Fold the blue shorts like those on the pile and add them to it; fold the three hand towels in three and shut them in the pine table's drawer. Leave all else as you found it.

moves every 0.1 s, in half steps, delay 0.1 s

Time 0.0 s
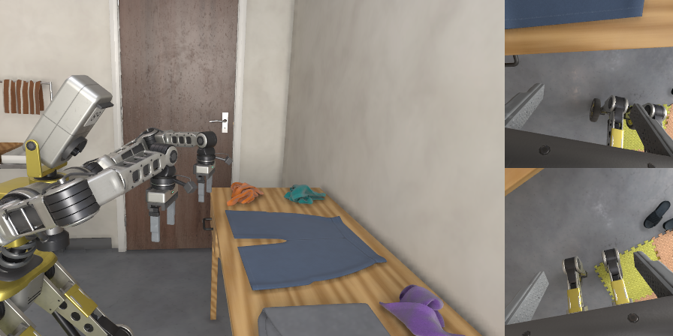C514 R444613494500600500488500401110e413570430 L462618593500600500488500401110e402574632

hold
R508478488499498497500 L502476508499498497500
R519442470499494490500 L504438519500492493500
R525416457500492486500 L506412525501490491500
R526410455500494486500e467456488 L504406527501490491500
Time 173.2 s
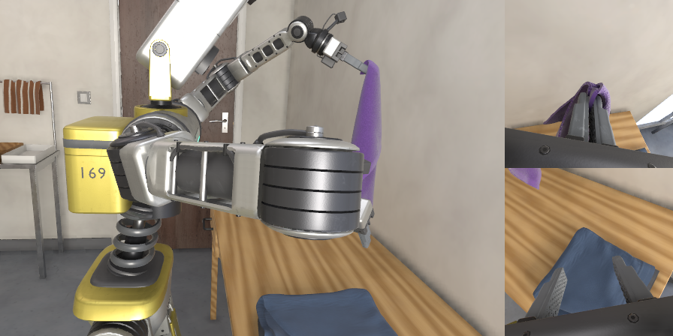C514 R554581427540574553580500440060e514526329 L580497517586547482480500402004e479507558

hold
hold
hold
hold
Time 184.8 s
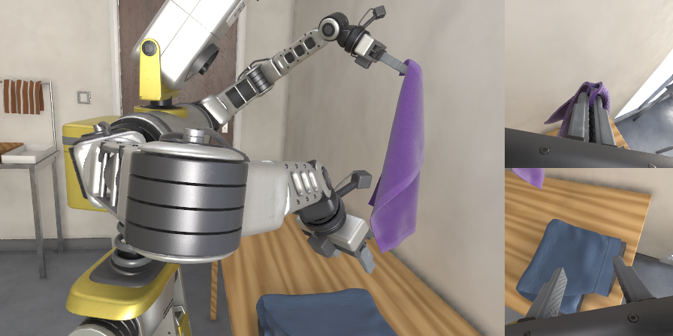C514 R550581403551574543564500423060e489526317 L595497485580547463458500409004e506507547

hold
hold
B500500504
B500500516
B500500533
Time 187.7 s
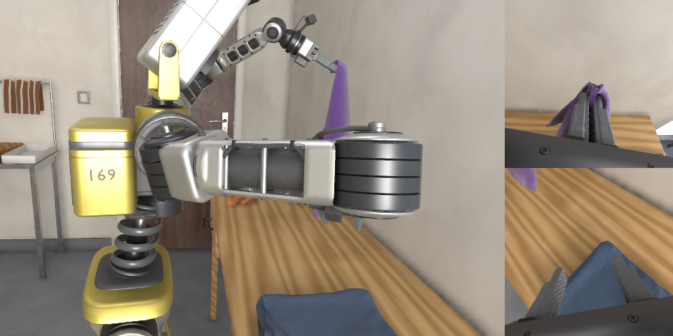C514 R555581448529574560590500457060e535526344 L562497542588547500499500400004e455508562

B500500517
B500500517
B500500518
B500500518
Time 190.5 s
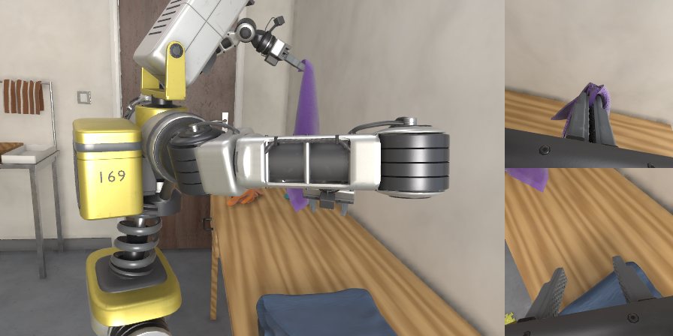C514 R551581467518574564596500473060e550526361 L542497560587547515517500401004e433508561

hold
hold
hold
hold
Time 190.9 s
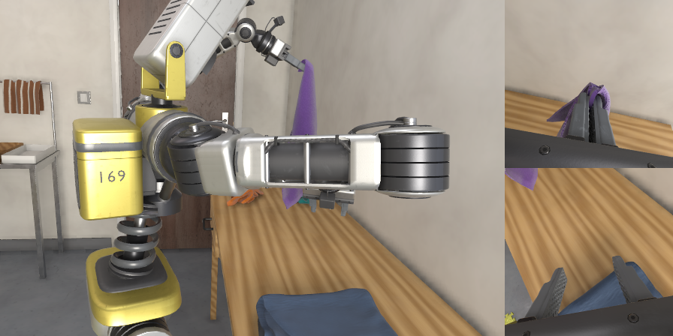C514 R551581467518574564596500473060e550526361 L542497560587547515517500401004e433508561

hold
hold
hold
hold
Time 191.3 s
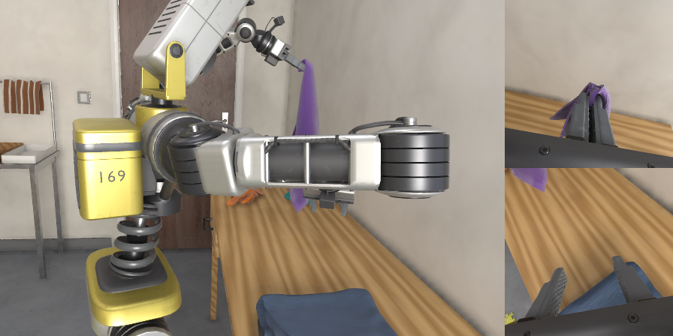C514 R551581467518574564596500473060e550526361 L542497560587547515517500401004e433508561

hold
hold
hold
hold
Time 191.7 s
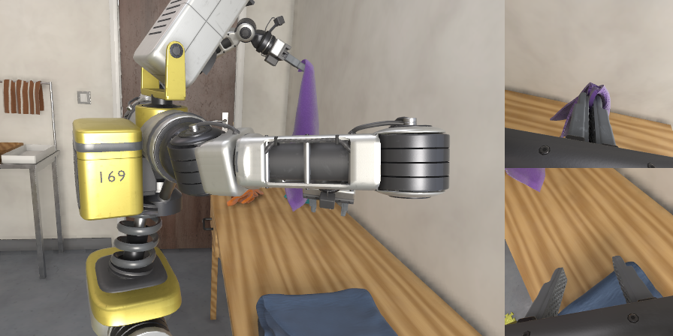C514 R551581467518574564596500473060e550526361 L542497560587547515517500401004e433508561

hold
hold
hold
hold
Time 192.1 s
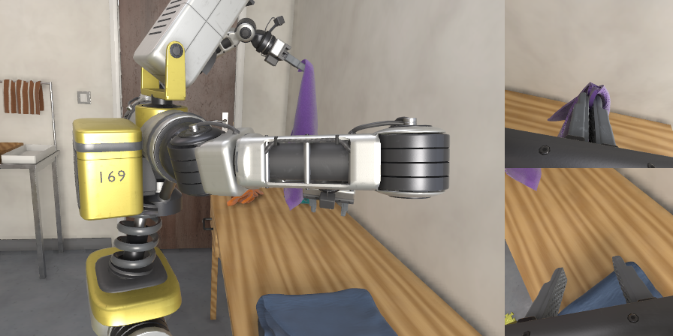C514 R551581467518574564596500473060e550526361 L542497560587547515517500401004e433508561

hold
hold
hold
hold
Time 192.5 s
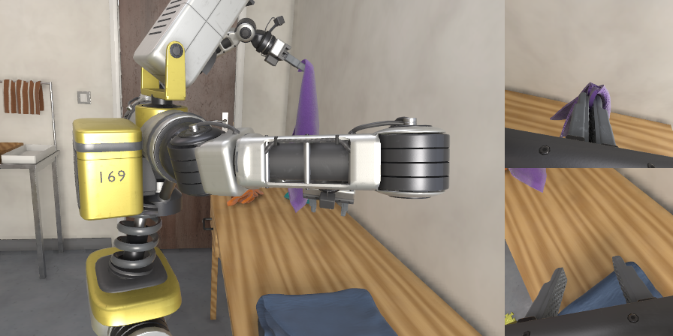C514 R551581467518574564596500473060e550526361 L542497560587547515517500401004e433508561

hold
hold
hold
hold
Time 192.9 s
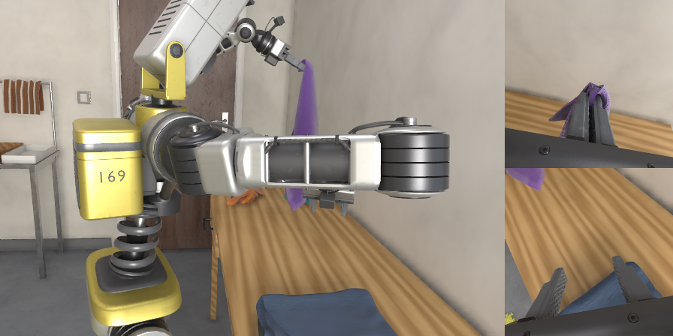C514 R551581467518574564596500473060e550526361 L542497560587547515517500401004e433508561

hold
hold
hold
hold
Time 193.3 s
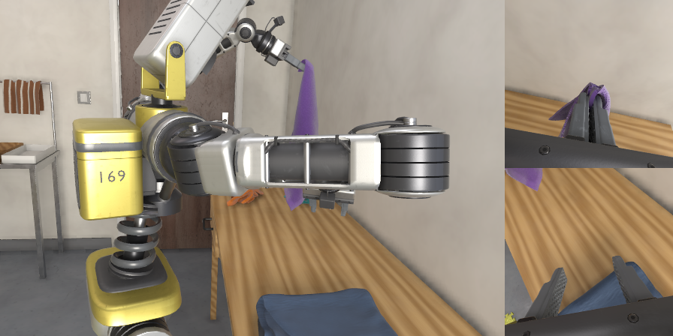C514 R551581467518574564596500473060e550526361 L542497560587547515517500401004e433508561

hold
hold
hold
hold
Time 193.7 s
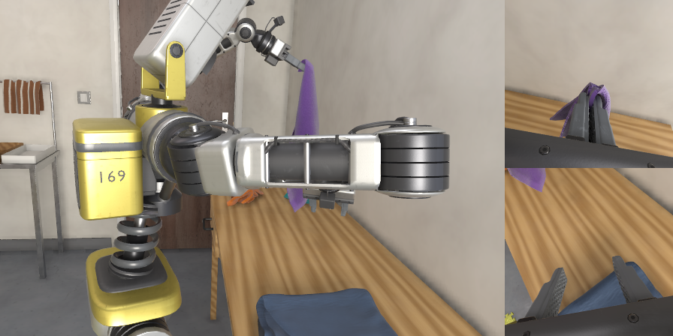C514 R551581467518574564596500473060e550526361 L542497560587547515517500401004e433508561

hold
hold
hold
hold
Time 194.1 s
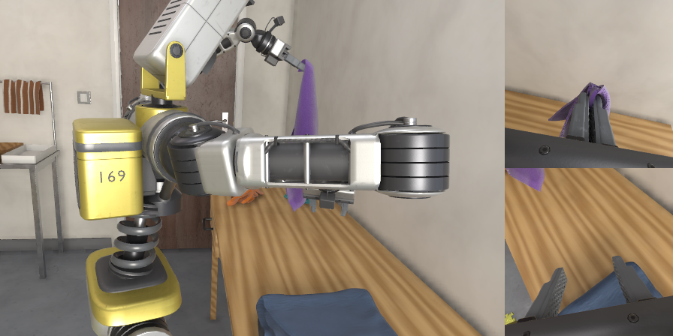C514 R551581467518574564596500473060e550526361 L542497560587547515517500401004e433508561

hold
hold
hold
hold
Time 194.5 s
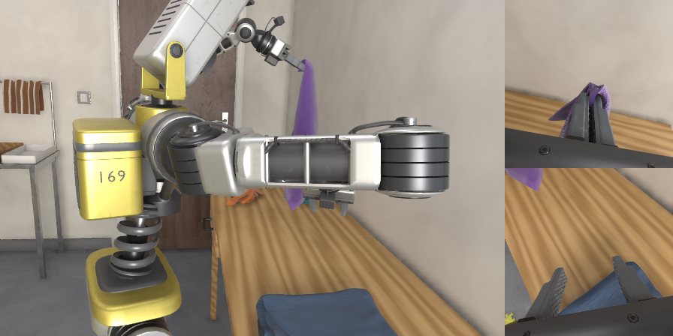C514 R551581467518574564596500473060e550526361 L542497560587547515517500401004e433508561

hold
hold
hold
hold
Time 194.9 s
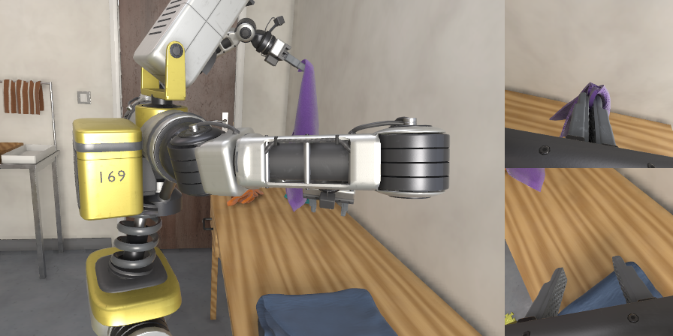C514 R551581467518574564596500473060e550526361 L542497560587547515517500401004e433508561

hold
hold
hold
R507496478497514505540
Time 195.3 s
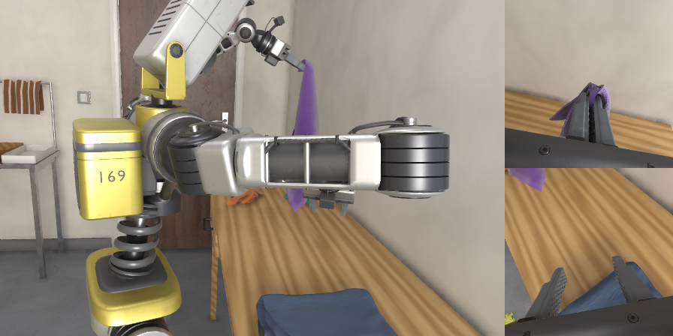C514 R551581467518574564596500473060e550526361 L542497560587547515517500401004e433508561

R515492458494526510500
R519490448492532512500
R519492448492532512500
R519492448490532512500
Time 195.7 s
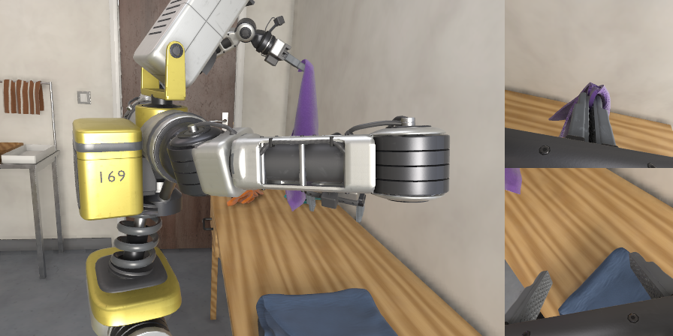C514 R555579455526580554587506450100e546525355 L542497560587547515517500401004e433508561

R517492447490532512500
R517492447492532512500
R517492447492532512500
R517490447492532512500
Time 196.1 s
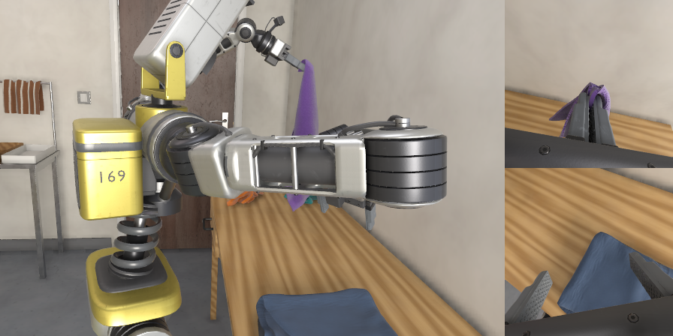C514 R558578445529585544574509433100e542525349 L542497560587547515517500401004e433508561

R517490447491532511500e483488482
R517492447490532512500e485490486
R516492449491532513500
R516492449492532512500
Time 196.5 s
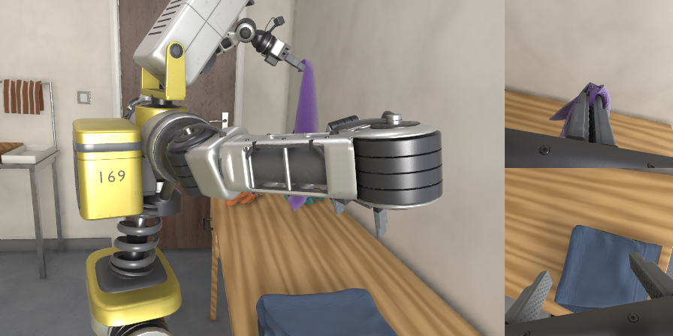C514 R562576434530590531554510417100e539524345 L542497560587547515517500401004e433508561

R517492447491532511500
R514492448490532512500
R514490448491532513500
R514490448492532512500
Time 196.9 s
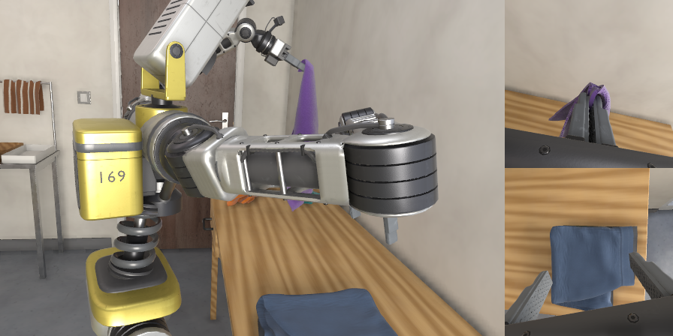C514 R565574422528594518532508406100e536524342 L542497560587547515517500401004e433508561

R514492448491532511500
R514490448491532511500
R514490448491532511500
R513490449491532513500
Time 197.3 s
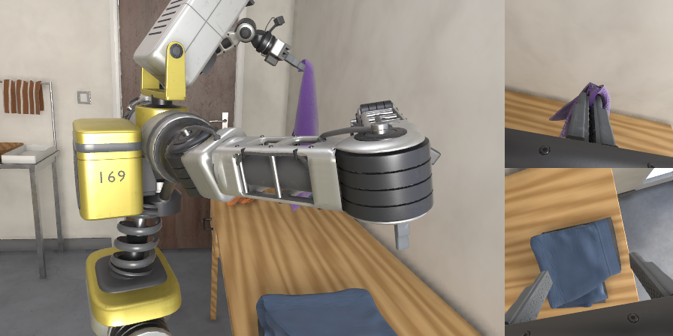C514 R568571411522597506508504400100e534525339 L542497560587547515517500401004e433508561

R511492450492532512510
R501492453498534511500
R492494460503534507500
R488494464506532506500
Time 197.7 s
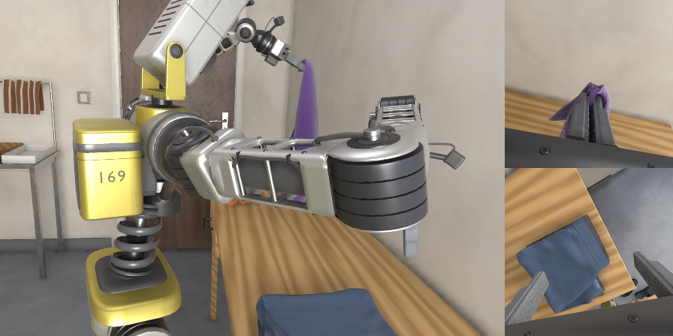C514 R569570401515599499483502402110e531527336 L542497560587547515517500401004e433508561

R486494463506532506500
R487494461506534506500
R488496464506534506500
R488496464507532507500
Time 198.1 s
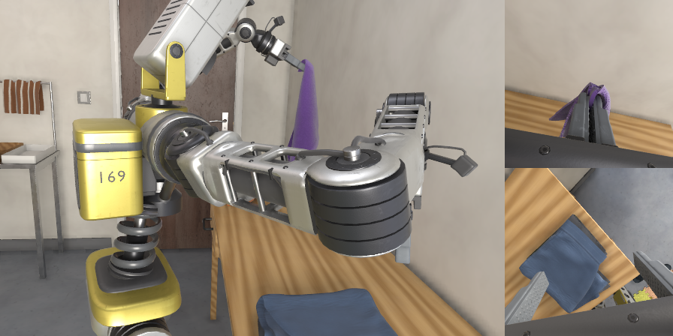C514 R566569393511599501459505409110e525531331 L542497560587547515517500401004e433508561

R488494464507532507500
R486494463506534506500
R487494465506532506500
R492496479502518504500
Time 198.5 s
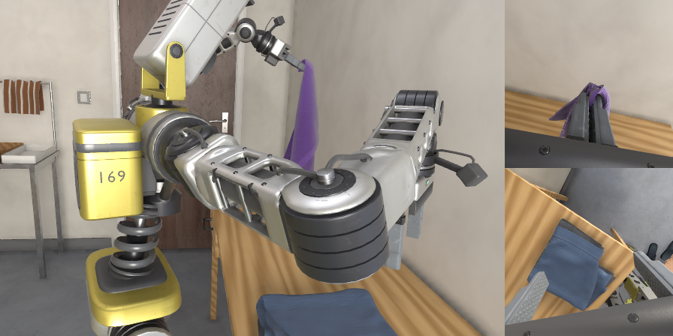C514 R563567385506600504438507422110e519535327 L542497560587547515517500401004e433508561

R497498493501506503500
R500500500
hold
R501500498500502500500
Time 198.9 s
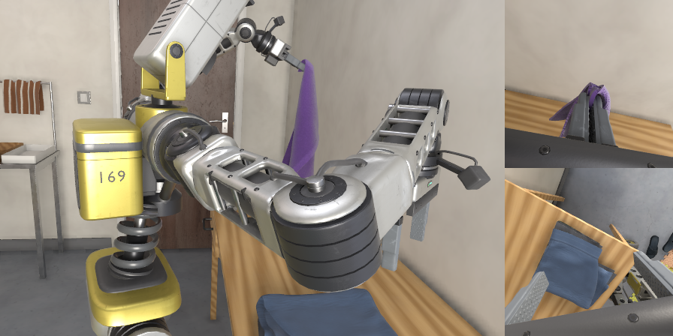C514 R563567384505600504435506424110e519535327 L542497560587547515517500401004e433508561

R495498485503514502500
R490496470504526505500
R488494464506532506500
R486494463506534506500
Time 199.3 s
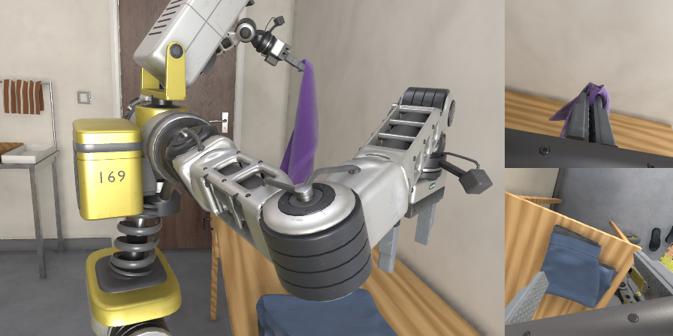C514 R561566379503600506424506435110e515538325 L542497560587547515517500401004e433508561

R486494463507534507500e473526490
R488494464507534507500e475528491
R488494464506532506500
R488494464506532506500
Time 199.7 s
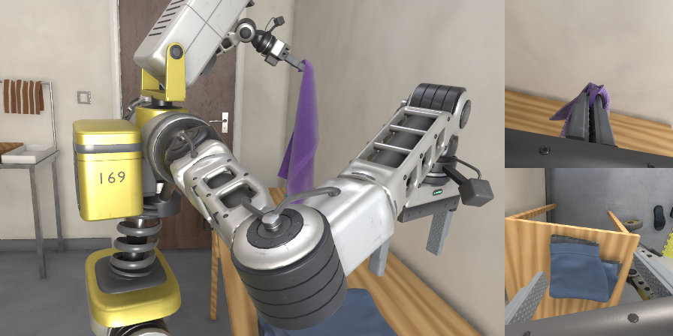C514 R558565371500599511410505457110e509543323 L542496560587547515517500401004e433508561

R488494464506534509500
R488494464506534509500e472506492
R489494462506534506500e468504491
R488494464504532505500e468502491
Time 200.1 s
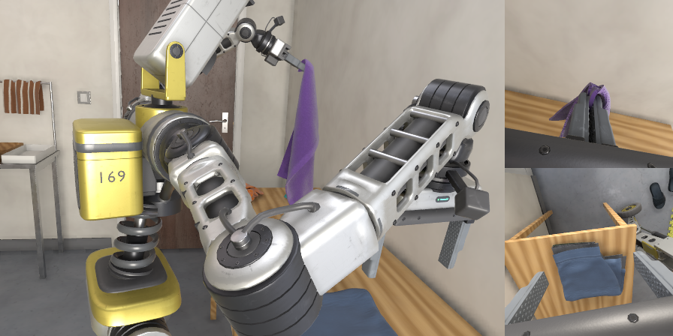C514 R555563362499599516401501484110e503545321 L542496560587547515517500401004e433507561

R483496470503534502500e465502492
R479500477502536501500e460504491
R479500482502536501500e462502492
R479500482500534500500e459494493
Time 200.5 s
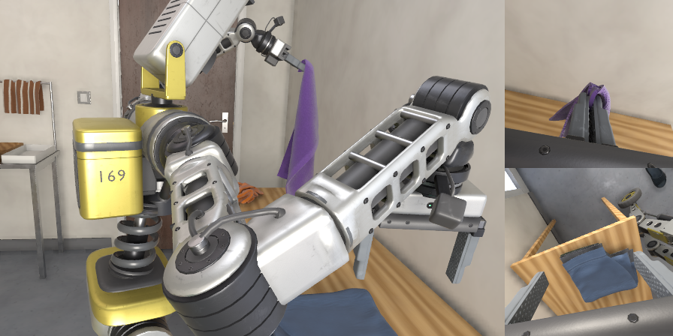C514 R551563357501598518400500508110e495546320 L542497560587547515517500401004e433508561

R480500480501534498500e452492493
R478500479501536498500e451492495
R477500481500536500500e453492496
R477500481502536501500e452488498
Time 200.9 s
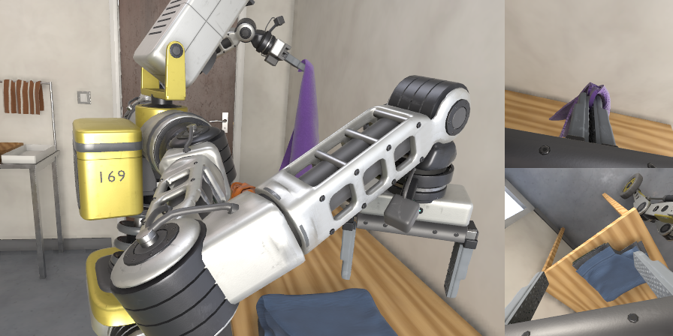C514 R547563353507598517406501534110e485544318 L542497560587547515517500401004e433508561

R478500479503536499500e448484500
R478500479500536500500e450482501
R478500479500536500500e450476504
R478500479501534498500e446478506
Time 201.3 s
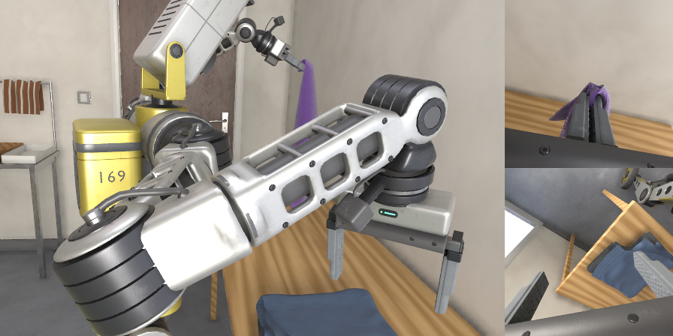C514 R542563348512598515419501558110e474540318 L542497560587547515517500401004e433508561

R478500479501534498500e445478508
R478500479502536501500e454482509
R478500479502536501500e460490510
R476500478501536498500e459500512
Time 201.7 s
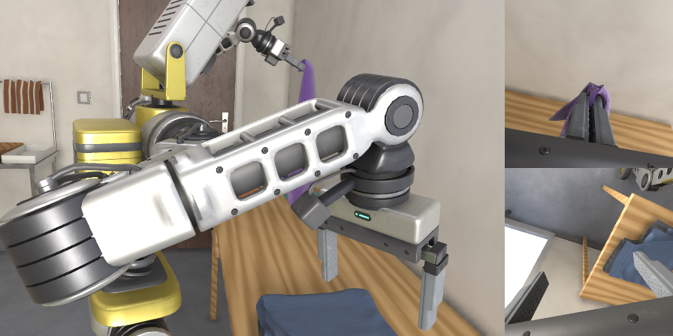C514 R536563343516598512439500580110e463536320 L542496560587547515517500401004e433507561

R476500478500536500500e465504511
R480500480500534500500
R487500487500520500500
R495500497500506500500
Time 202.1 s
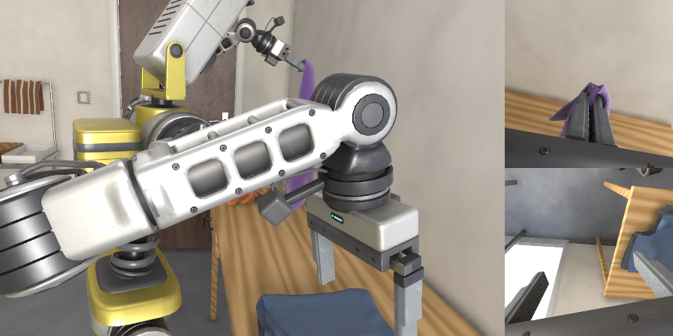C514 R533563339519598509456500590110e457537322 L542497560587547515517500401004e433508561

R500500500
hold
R502500501500498500470
R511500509500484500500
R520500517500470500500
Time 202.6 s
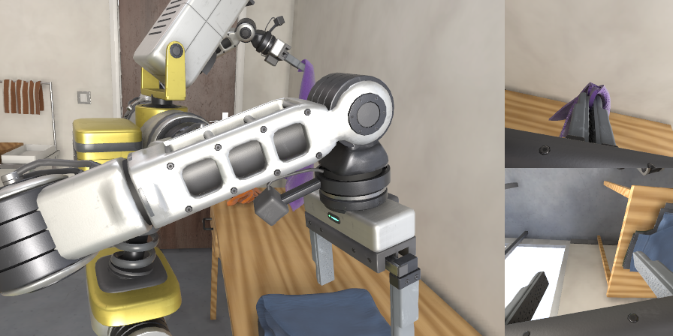C514 R533563340518598510452500588080e458537322 L542497560587547515517500401004e433508561

R524502522499464502500
R524500522499464502500
R522500521500464500500
R522500521500464500500
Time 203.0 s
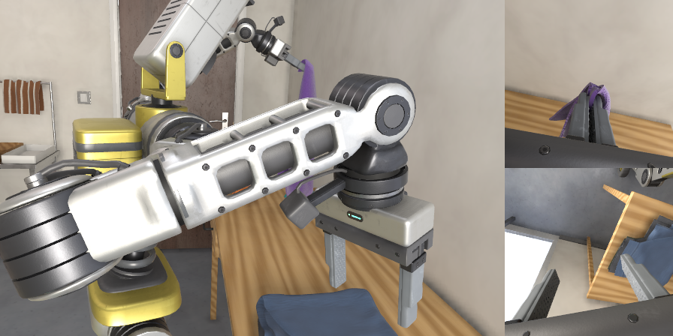C514 R538563344515598513433500574080e466536320 L542497560587547515517500401004e433508561

R524500522500464500500e532480494
R524500522499464502500e530478493
R522500521498464499500e538490496
R523500519498464499500
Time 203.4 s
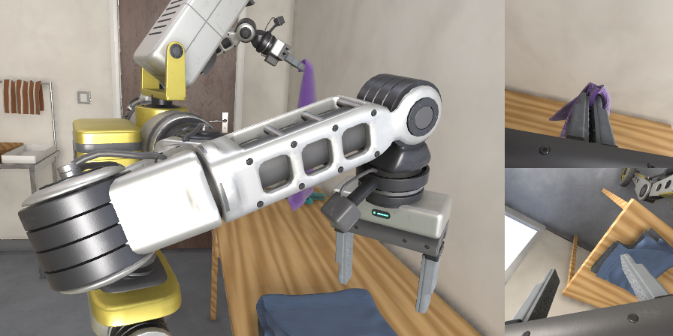C514 R543563350510598516413500550080e473533319 L542497560587547515517500401004e433507561

R523500519500466500500
R522500521500464500500
R522502521499464502500
R522500521499464502500
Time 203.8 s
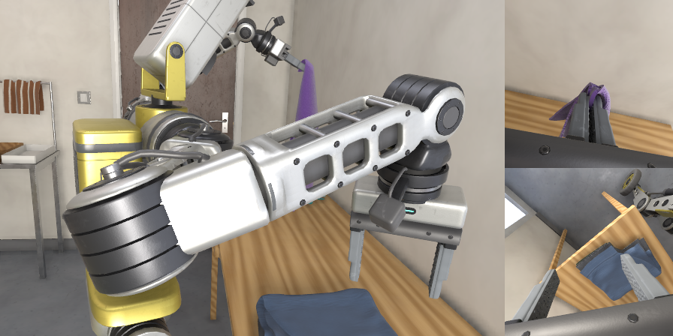C514 R548563354505598518403500525080e483532318 L542497560587547515517500401004e433508561

R523500519498464499500
R523500519498464499500
R523500519500466500500
R522500521500466500480
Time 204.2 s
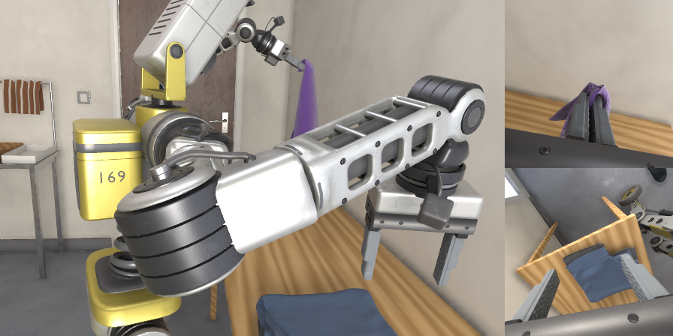C514 R552563358501598518400500501080e492532319 L542497560587547515517500401004e433508561

R518504528497466498500
R516506534493466496500
R512506536493466493500
R512506536493466493500
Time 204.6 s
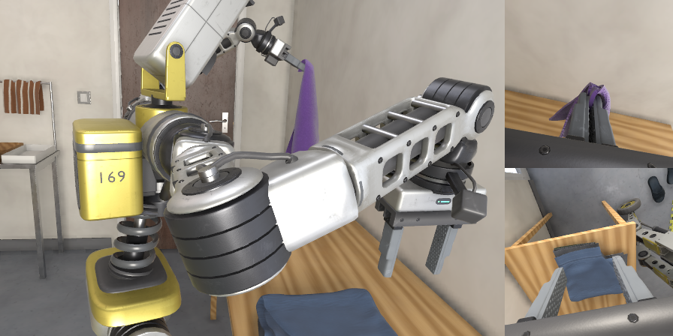C514 R556564364498599514403502476060e500533320 L542497560587547515517500401004e433508561

R512506536494468494500
R512508536494468494500
R512508536495468492500
R514506537495466492500
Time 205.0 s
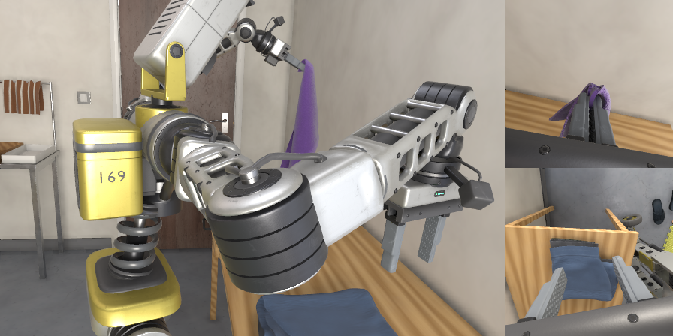C514 R559565372500600510412505452060e508533322 L542497560587547515517500401004e433508561

R514506537494466494500
R512506536493468493500
R512506536493468493500
R513506535494470494500
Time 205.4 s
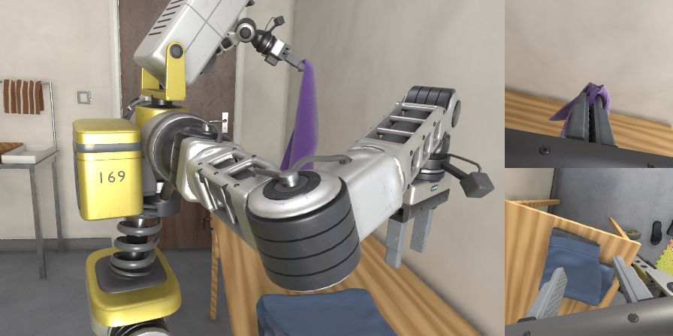C514 R561566380504600505427506432060e516534326 L542497560587547515517500401004e433508561

R508504521498480496500
hold
R500500500
hold
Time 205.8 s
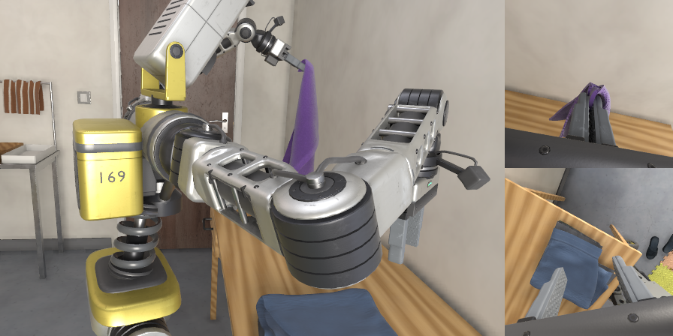C514 R563567384505600504436507423060e518534327 L542497560587547515517500401004e433508561

R501500503500498500500
R506502516497488498500
R512504529494474494500
R512506536493468493500
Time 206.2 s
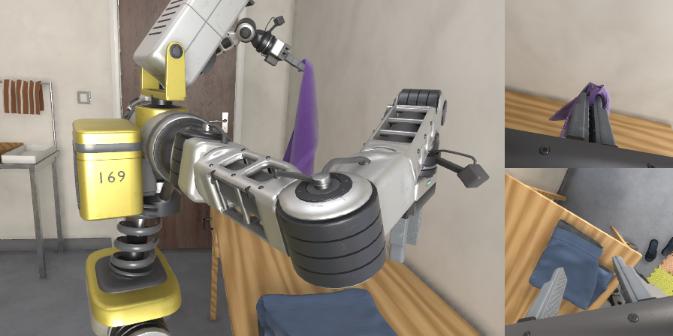C514 R564567387507600503444506418060e522535329 L542497560587547515517500401004e433508561

R512506536493466493500
R514506537494466494500e531502522
R513506539494466494500e533500523
R513508539494468494500e533500523
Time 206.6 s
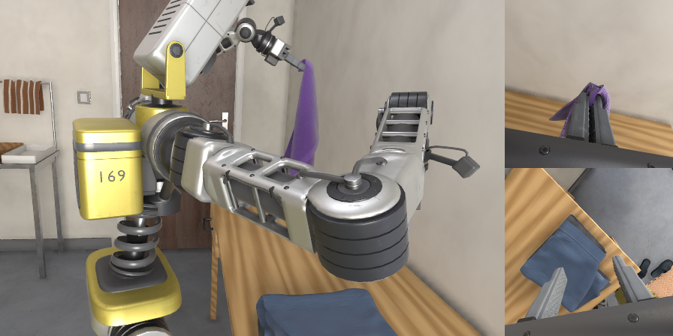C514 R567569397512599500470504405060e529536334 L542497560587547515517500401004e433507561

R514508537493468493500e531504522
R514506537493466493500e530504524
R511504538495466492500e528502523
R502506542501468491500
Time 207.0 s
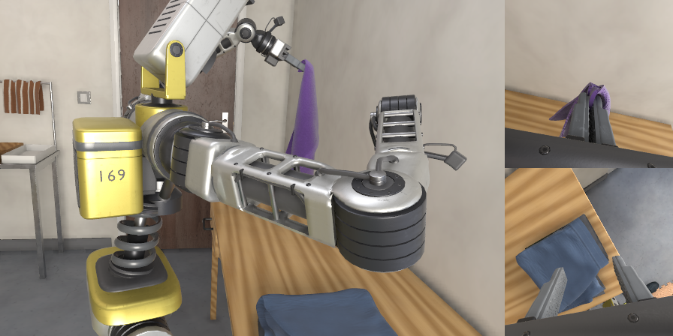C514 R569570404517599499491500400060e535536340 L542497560587547515517500401004e433507561

R493508545506468487500
R489510547509468487500
R489510547509470487500
R487510546509470487500
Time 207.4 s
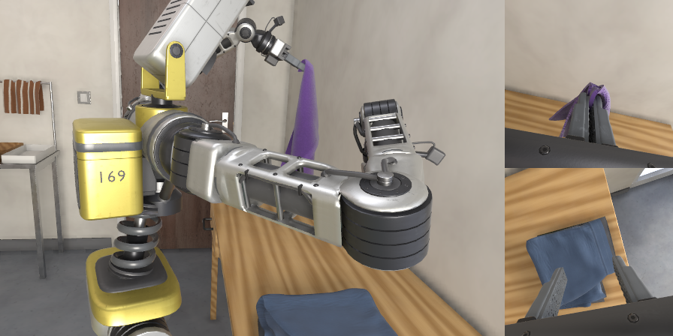C514 R567572414525596509515505401060e537537341 L542497560587547515517500401004e433508561

R486510548509468487500
R486508548509468487500
R486508548509468487500
R486508548509468487500
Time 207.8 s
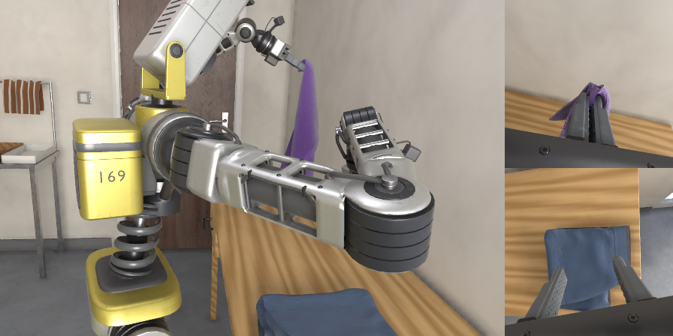C514 R564574424531592521539508408060e538539342 L542497560587547515517500401004e433507561

R486508548509468487500
R484508547509470487500
R484510547509470487500
R483508549509468487500
